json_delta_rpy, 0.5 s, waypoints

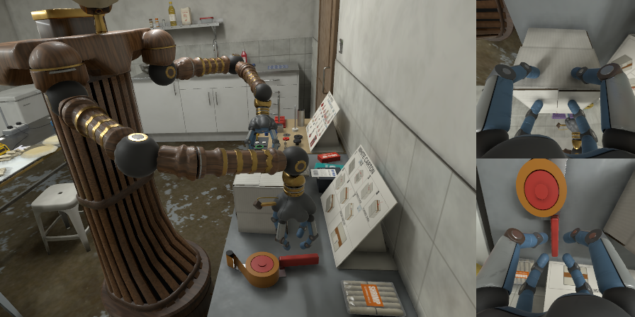R 818 -120 880, 0 1 -100, 28 96 1, 50, tips 0 -35 179, 35 0 179, 0 35 179, -35 0 179. L 567 236 976, 17 -49 -86, 48 80 -36, 90, tips 0 55 179, 55 0 179, 0 -55 179, -54 -1 179. Base. Camera 1046 -855 1544, -44 79 -43, 89 45 -7

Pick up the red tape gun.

{"right": {"position": {"x": 0.1, "y": 0.0, "z": -0.1}, "rotation": {"roll": 0.2, "pitch": 0.1, "yaw": -0.1}, "thumb": {"thumb_x": 0.0, "thumb_y": -0.1, "thumb_z": 0.0}, "index": {"index_x": 0.7, "index_y": 0.0, "index_z": 0.2}, "middle": {"middle_x": 0.0, "middle_y": 0.4, "middle_z": 0.2}, "ring": {"ring_x": -0.3, "ring_y": 0.0, "ring_z": 0.0}}, "left": {"position": {"x": -0.2, "y": -0.3, "z": -3.3}, "rotation": {"roll": 0.8, "pitch": 0.4, "yaw": -0.1}, "grip": 0.47, "thumb": {"thumb_x": 0.0, "thumb_y": 0.1, "thumb_z": 0.0}, "index": {"index_x": 0.0, "index_y": -0.3, "index_z": -0.1}, "middle": {"middle_x": 4.0, "middle_y": -0.7, "middle_z": 0.3}, "ring": {"ring_x": 1.6, "ring_y": 1.9, "ring_z": -0.3}}, "base": {"forward": 0.0, "left": 0.2, "turn_left": 0.0}}
